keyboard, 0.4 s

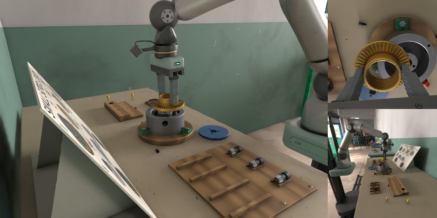R 8 203 655, 3 100 3, -50 -1 86, 56. Camera 348, -1 35 94, 100 2 0

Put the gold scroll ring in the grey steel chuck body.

> a12 f16 w49 k2 j2 x10
